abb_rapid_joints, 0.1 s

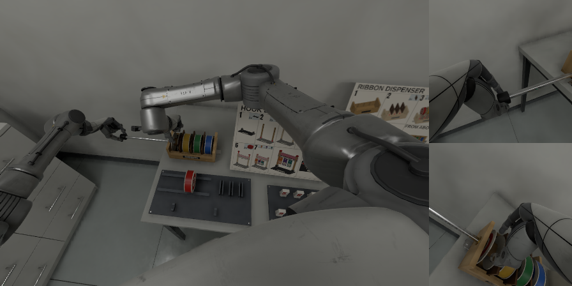R joints 69 27 -77 84 -143 92 -79, 634 -48 101, -3 -6 -100, 87 -49 0, 31, tips 13 18 134, 17 83 136, 7 47 80, -11 43 71. L joints 48 32 -43 58 85 -50 -9, 761 181 55, -21 -37 -91, -87 49 0, 10, tips 16 -33 134, 16 -69 135, 7 -49 67, -11 -47 60. Torso joints 883. Base. Head -23 54. Camera 125 -27 713, 53 -23 -82, -39 -92 0
T_ROB_R: MoveAbsJ [68.5,26.5,-76.6,84.0,-142.6,91.6,-78.7], vmax, fine, tool0;
T_ROB_R: g_MoveTo 31.2;
T_ROB_R: Set_thumb [13.2,17.9,134.0];
T_ROB_R: Set_index [16.6,83.4,135.6];
T_ROB_R: Set_middle [6.8,47.2,80.5];
T_ROB_R: Set_ring [-10.8,43.2,71.3];
T_ROB_L: MoveAbsJ [48.3,32.0,-42.7,58.2,85.0,-50.0,-9.0], vmax, fine, tool0;
T_ROB_L: g_MoveTo 10.2;
T_ROB_L: Set_thumb [15.6,-32.6,133.8];
T_ROB_L: Set_index [16.3,-69.0,135.2];
T_ROB_L: Set_middle [6.9,-49.0,67.4];
T_ROB_L: Set_ring [-10.7,-47.1,60.2];
Set_torso [883.1];
Set_base [0.0,0.0,0.0];
Set_head [-22.7,54.4];

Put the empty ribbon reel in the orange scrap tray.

T_ROB_R: MoveAbsJ [66.8,25.1,-78.0,81.5,-144.4,89.1,-78.1], vmax, fine, tool0;
T_ROB_R: g_MoveTo 29.1;
T_ROB_R: Set_thumb [13.2,19.9,134.0];
T_ROB_R: Set_index [15.6,81.4,135.6];
T_ROB_R: Set_middle [6.8,47.2,80.0];
T_ROB_R: Set_ring [-10.8,43.2,70.7];
T_ROB_L: MoveAbsJ [48.2,32.0,-42.7,58.2,85.0,-49.9,-8.9], vmax, fine, tool0;
T_ROB_L: g_MoveTo 0.0;
T_ROB_L: Set_thumb [18.1,-65.6,119.8];
T_ROB_L: Set_index [23.2,-35.2,119.4];
T_ROB_L: Set_middle [6.8,-48.6,67.7];
T_ROB_L: Set_ring [-10.7,-47.2,60.2];
